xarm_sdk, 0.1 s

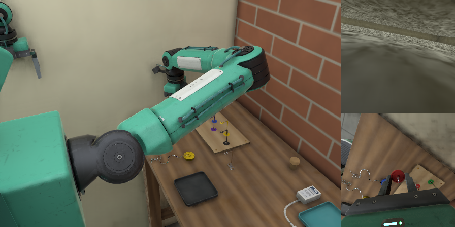R 513 -573 75, -1 0 -100, 69 -73 -1, 38. L 576 -48 293, 0 0 -100, 0 -100 0, 110. Camera -412 -194 709, 78 -30 -55, -38 -93 -3
right.set_servo_cartesian([512.6, -573.2, 75.1, -179.4, 0.4, 43.4])
right.set_gripper_position(296)
left.set_servo_cartesian([575.6, -48.2, 292.7, -179.9, 0.1, 0.0])
left.set_gripper_position(850)

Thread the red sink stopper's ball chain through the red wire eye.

right.set_servo_cartesian([512.4, -572.3, 38.0, -179.8, 0.4, 45.9])
right.set_gripper_position(250)
left.set_servo_cartesian([575.7, -48.0, 292.5, -179.9, 0.1, 0.0])
